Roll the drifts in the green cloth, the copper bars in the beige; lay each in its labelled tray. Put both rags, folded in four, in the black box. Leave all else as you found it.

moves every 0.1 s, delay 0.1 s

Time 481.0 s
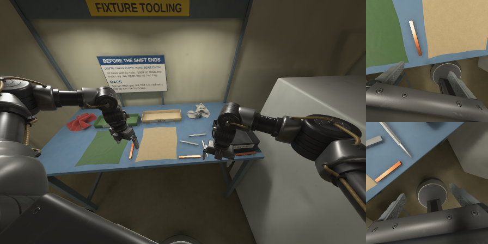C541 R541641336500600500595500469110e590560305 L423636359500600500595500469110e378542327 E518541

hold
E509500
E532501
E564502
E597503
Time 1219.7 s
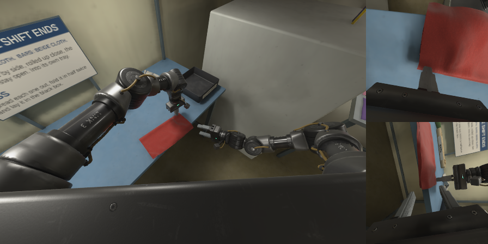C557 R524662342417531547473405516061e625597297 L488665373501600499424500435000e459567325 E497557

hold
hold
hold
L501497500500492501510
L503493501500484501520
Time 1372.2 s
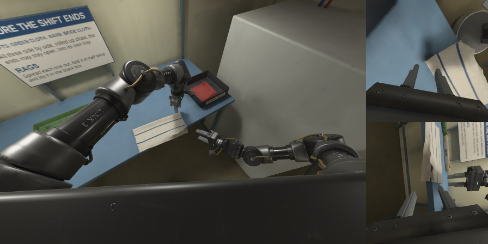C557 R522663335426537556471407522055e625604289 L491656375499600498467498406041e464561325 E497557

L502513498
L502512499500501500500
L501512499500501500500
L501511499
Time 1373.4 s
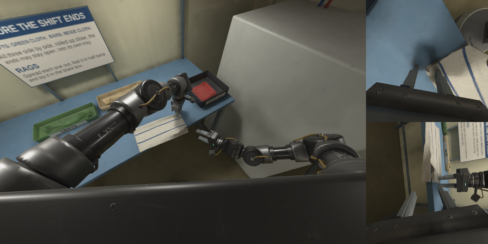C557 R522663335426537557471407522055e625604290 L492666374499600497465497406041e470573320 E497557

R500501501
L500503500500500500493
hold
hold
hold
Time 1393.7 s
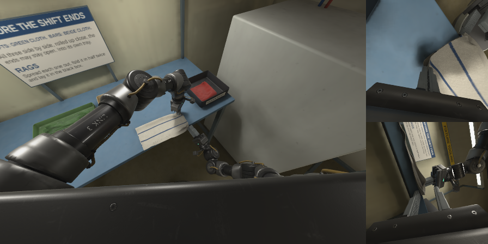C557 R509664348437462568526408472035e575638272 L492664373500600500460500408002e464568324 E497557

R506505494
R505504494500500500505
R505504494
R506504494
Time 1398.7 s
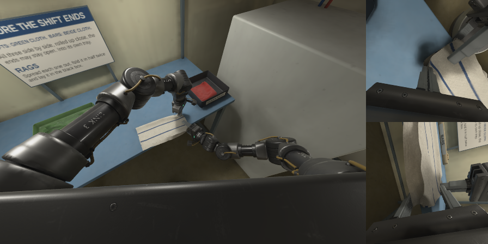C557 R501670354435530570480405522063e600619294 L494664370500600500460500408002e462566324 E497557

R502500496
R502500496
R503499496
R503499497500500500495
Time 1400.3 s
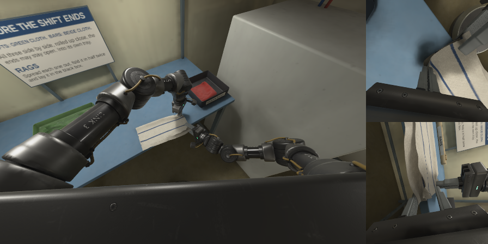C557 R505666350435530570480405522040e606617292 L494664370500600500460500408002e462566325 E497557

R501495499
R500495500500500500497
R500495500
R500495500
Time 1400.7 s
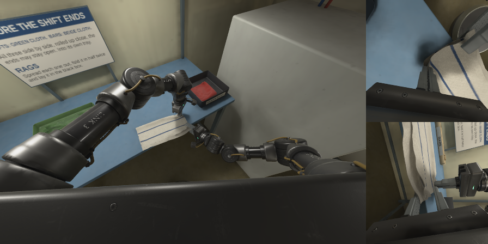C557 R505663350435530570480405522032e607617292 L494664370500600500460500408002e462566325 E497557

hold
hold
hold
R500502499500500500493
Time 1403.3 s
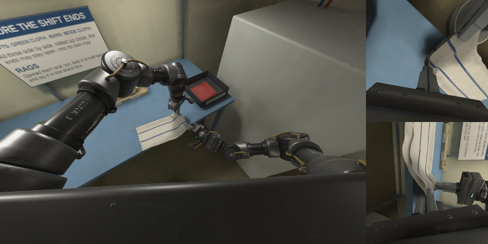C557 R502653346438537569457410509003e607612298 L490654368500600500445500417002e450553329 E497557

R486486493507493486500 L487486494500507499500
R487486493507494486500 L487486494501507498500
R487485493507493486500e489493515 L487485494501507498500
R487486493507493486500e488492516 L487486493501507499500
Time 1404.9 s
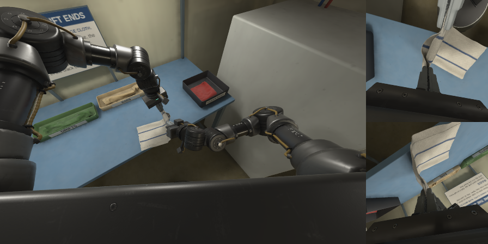C557 R479633335447556564416474453003e583605316 L467634357513599507417514446002e410534326 E497557

R485499491507492488500 L485499491502506496500
R485499492507492488500 L485499492502506496500
R485503493506491487500 L485504493503505496500
R486511492505491488500 L486509493503503496500
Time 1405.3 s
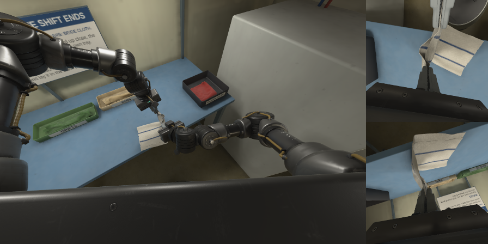C557 R472633331450559563420495441003e574613311 L461633353519598509414521454002e399535322 E497557

R487509494506491489500 L487510493502501496500
R487510494506490488500 L487511494502501496500
R487513492505490488500 L487512494502501496500
R487510494505491489500 L487511494503501496500
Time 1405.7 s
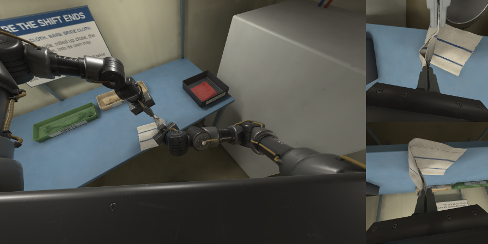C557 R467637328452563561429514431003e567615310 L455638350525596512414528457002e389539319 E497557

R486511492505491489500 L487511493503501496500
R487511493505491488500 L487511493502501496500
R488512494505491489500 L488512493502501496500
R488514494504492491500 L488514494502500497500
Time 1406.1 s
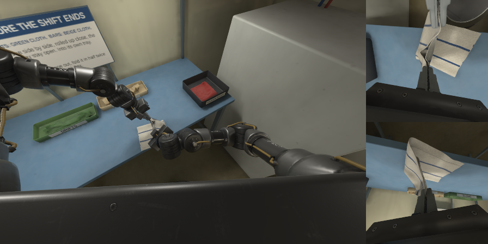C557 R461642326455566560443530424003e560617308 L450642348531594515415534459002e380544314 E497557

R488514494505492491500 L488515494501500497500
R489515494505491491500 L489515495501500497500
R489516494504491491500 L489515494502500497500
R489514494504492492500 L489514494502500497500
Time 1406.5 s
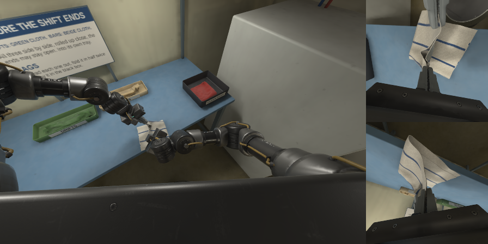C557 R456648323456568559458543420003e554614310 L445649345535592517417538460002e374550309 E497557

R493509496 L494509496
R498503499501498498500
R501501499
L501500500
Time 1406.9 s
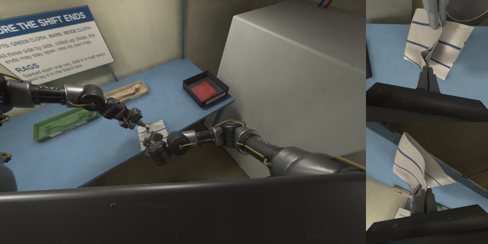C557 R454651322457569559465547419003e552614310 L443652344537591518418541460002e373552307 E497557

hold
hold
R499500500
hold
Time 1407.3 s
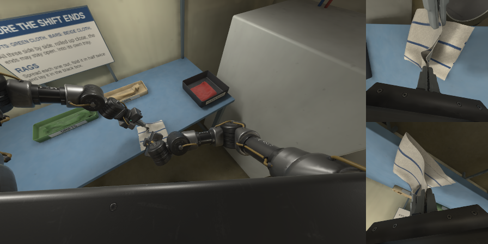C557 R454651322457569559465547419003e551614310 L443652344537591518418541460002e372552307 E497557

hold
hold
R495502498501500499500 L497502499500501499500
R491504497503499497500 L493504498501502498500
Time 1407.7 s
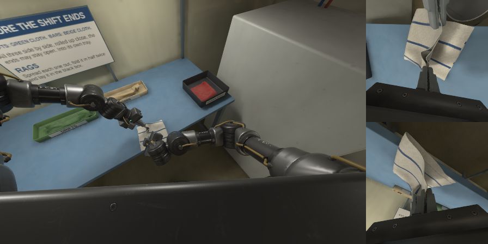C557 R453651322457569559465548419003e550614310 L442652344537591518418541461002e372552307 E497557

R489505496504499496500 L491505497501503497500e489510489
R489505495504499496500 L491504497501503497500e488509488
R489505495504499496500 L492504497501503498500e490506490
R490505496504499496500 L493504497501503498500e492505491
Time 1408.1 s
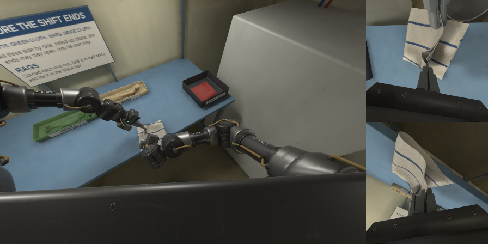C557 R449653320460567562469554422003e543611311 L439653343541590517418544464002e368555303 E497557

R490504496504498496500 L493504498501503498500
R490504497504498496500 L492504498501503498500
R493507497503498497500 L494507497501502498500
R496507498502498498500 L496508499501501498500
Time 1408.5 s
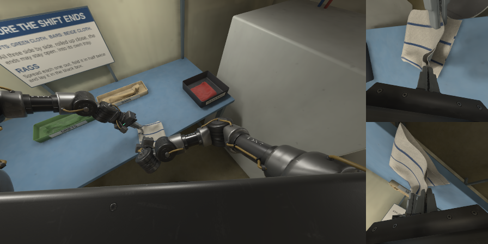C557 R444655319462566565474560424003e536608310 L436656342544588516417547469002e365558299 E497557

R498508499502498498500 L498509500501501498500
R498508500503498498500 L499508500501501498500
R498508500503498498500 L499508499501500497500
R498508499503498497500 L498509499501500497500
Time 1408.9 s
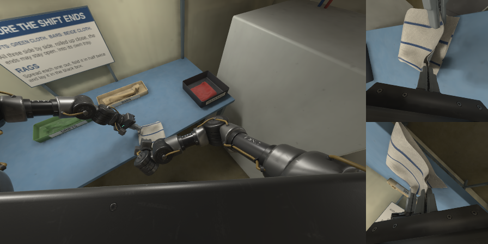C557 R443659319462564567478564426003e533606311 L435659341547587517419550470002e363561298 E497557

R498508498502498497500 L497509499
R498507499502498498500 L498508499501501498500
R500505500
R500502500 L500502500
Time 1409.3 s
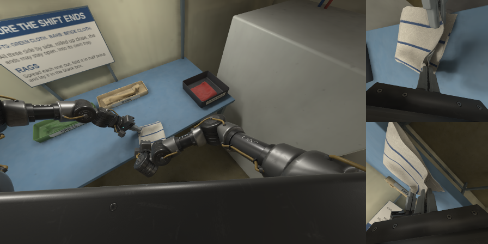C557 R442662318463563568482567428003e531605311 L434663341550585517420553471002e363563297 E497557

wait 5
L501500500
hold
hold
hold
R499501499 L500501500
R499502499 L499503500
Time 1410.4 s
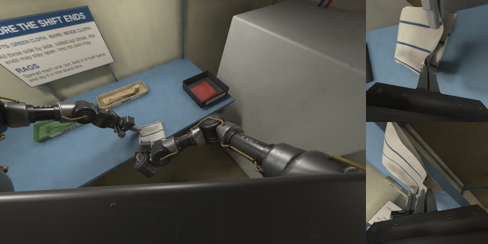C557 R442662318463564568482567428003e530605311 L434663341550585517420553471002e363563297 E497557

R498503499 L498504499
L498503499
R499501498500499500500 L499502497500498500500
R501501496500498501500 L499501496500497500500
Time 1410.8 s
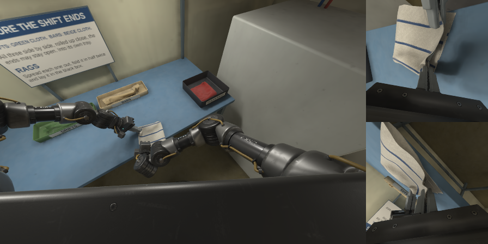C557 R442663318463563568482567428003e530605310 L433664341550585518420553471002e363564296 E497557

R501501496500497501500 L499501495501497500500
R501500497499497501500 L498500495501497500500
R501501496 L498500495500497500500
R501501496499498501500 L498500495500497500500
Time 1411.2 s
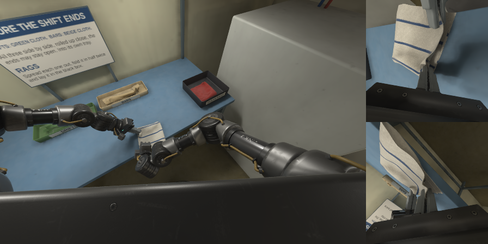C557 R442663316459563566484566426003e531604312 L432664339549585521422553468002e361565294 E497557

R501501496499497501500 L498501495500497500500
R501500496499497501500e504500503 L499500495500496499500
R501500496499498501500e504501502 L499500495500496499500
R501501497499498501500e502499502 L498500495500497500500
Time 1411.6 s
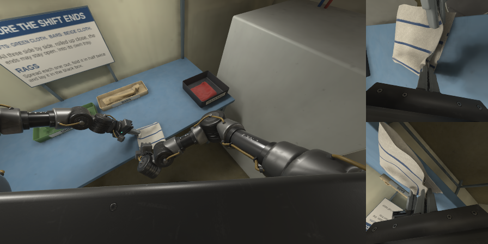C557 R442662315456564564485565425003e532603313 L432664337548585523424553463002e359565291 E497557

R501501497500497501500e502496503 L498500495500497500500
R501501496500497501500e502497503 L499501495500497500500
R501501496499498501500e502497503 L499501495500497500500
R501501496499498501500 L499501495500497500500
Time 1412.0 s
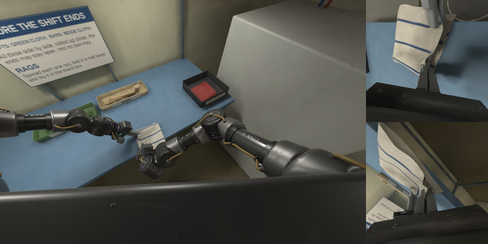C557 R443663313453563562487564424003e532601314 L431664335547585525425553460002e358565289 E497557

R501500496499498501500 L499500495500496500500
R501500496499497501500 L499500495500496500500
R502501496 L499500495500497500500
R502501497499498500500 L499501495500497500500
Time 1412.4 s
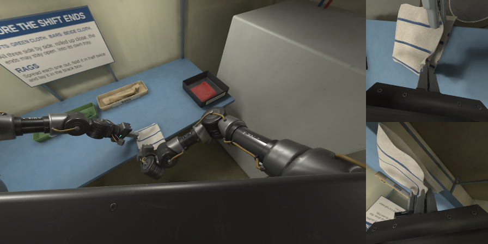C557 R443663312450563559488563423003e533600316 L430664332545585527427553456002e357566287 E497557

R501501497499498501500 L499501495500497500500
R501501497499497501500 L499500495500497500500
R500501497 L499500497
hold
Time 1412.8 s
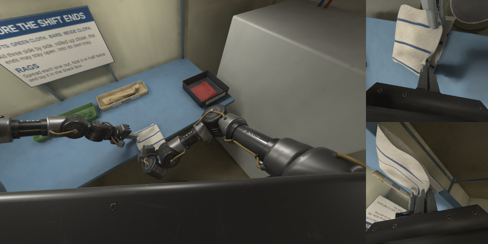C557 R444663310447563557490562422003e533598317 L430664330544585529429553453002e356566286 E497557

R500501500499500500500
hold
hold
R500499500500500500510 L500499500500499500510
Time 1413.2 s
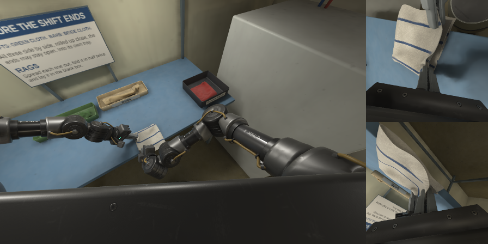C557 R443663310447563557490562422003e533599317 L430664330544585529429553453002e356566286 E497557

R500498500500500500515 L500498500500499500515
R500497500 L500498500
R500497500500500500508 L501498500500500500516
R501497500 L501497500
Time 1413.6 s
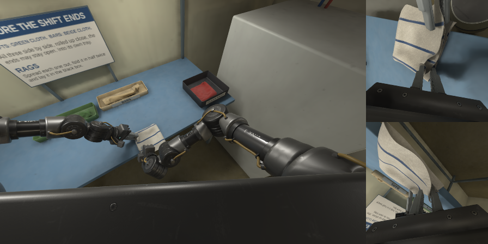C557 R443662310447563557490562422024e534599317 L430663330544585530430553452024e355566286 E497557

R501497500
R500498500 L500499500
R500499499 L500499499
R500495497 L498495499
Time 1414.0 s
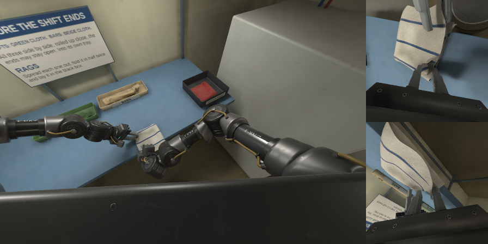C557 R443661310447563557490562422026e534599317 L430662330544585530430553452026e355565285 E497557

R500491495 L496490498
R500489494 L496487498e495488496
R500488494 L496487498
R500488494 L497488498
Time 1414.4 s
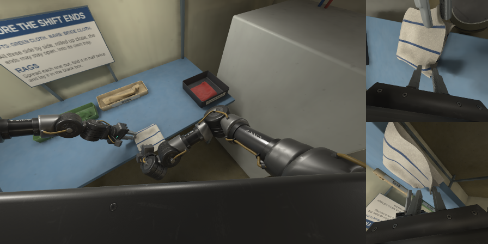C557 R443657308447563557490562422026e536601316 L428658330544585530430553453026e353561284 E497557

R501489494 L496488498
R503488495 L496489498
R505487496 L496490498
R507487496 L496490498
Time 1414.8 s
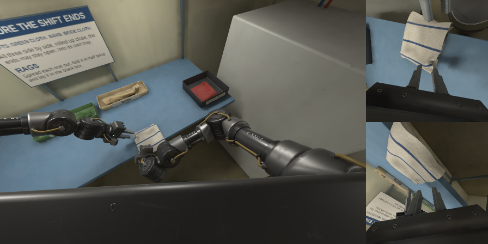C557 R444651306447563557490562422026e538604315 L427653329544585530430553453026e351558281 E497557

R507487496 L496491498
R507487496 L495491498
R506488496 L495491498
R504493497
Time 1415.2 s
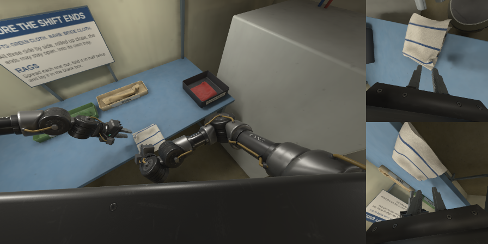C557 R447645304447563557490562422026e542608313 L424648328544585530430553453026e349556277 E497557

R501497499
hold
L500500500
L500500500
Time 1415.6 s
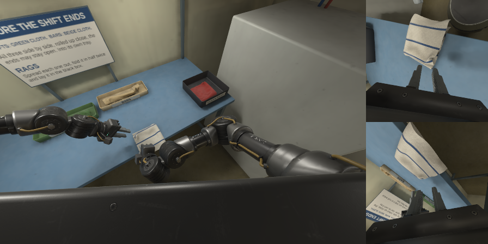C557 R448644304447563557490562422026e542608312 L424648328544585530430553452026e349556277 E497557

hold
hold
B498500504
B492500515
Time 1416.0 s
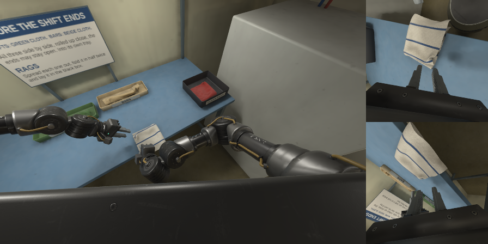C557 R448644304447563557490562422026e542608312 L424648328544585529430553452026e349556277 E497557

B483500532
L499499496 B475499547
L498498494 B470498559
R499499496 L498499496 B466498566
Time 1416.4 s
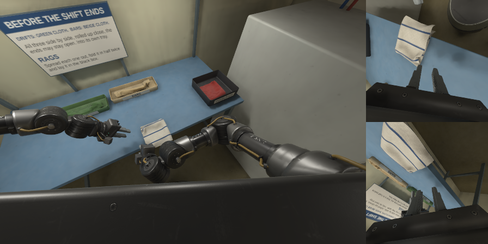C557 R448644304447563557490562422026e542608312 L424648327544585529430553452026e349556277 E497557

B463498568
B464498565
B467498562
B472498552
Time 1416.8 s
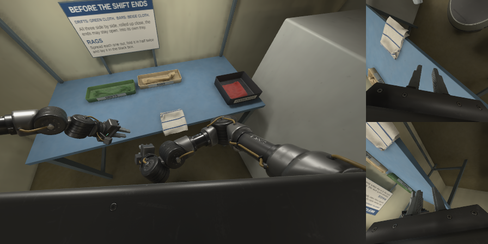C557 R448644304447563557490562422026e542609313 L424647328544585530430553453026e349556277 E497557

B478499540
B487499523
L503501503
R503502504
